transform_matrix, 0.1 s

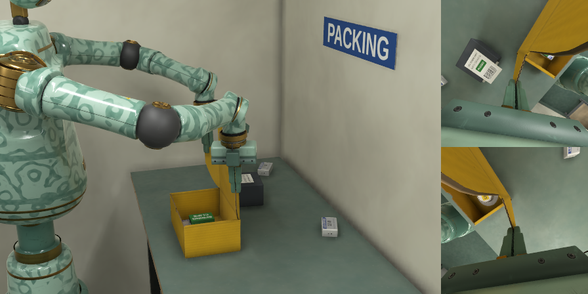R 520 -170 215, 4 4 -100, 94 -33 3, 2. L 518 169 210, 4 -5 -100, -94 -33 -2, 2. Base. Camera 188 -1496 782, 21 93 -32, 97 -22 -2
right matrix: 0.330 0.943 0.044 0.520 0.942 -0.332 0.039 -0.170 0.052 0.029 -0.998 0.215; gripper: 0.002
left matrix: 0.331 -0.943 0.037 0.518 -0.942 -0.332 -0.047 0.169 0.057 -0.019 -0.998 0.210; gripper: 0.002
base: 0.000 0.000 0.000

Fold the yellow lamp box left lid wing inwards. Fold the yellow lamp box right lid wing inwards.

right matrix: 0.591 0.805 0.055 0.505 0.804 -0.593 0.033 -0.160 0.059 0.025 -0.998 0.210; gripper: 0.000
left matrix: 0.592 -0.805 0.040 0.501 -0.804 -0.593 -0.036 0.159 0.052 -0.011 -0.999 0.206; gripper: 0.000
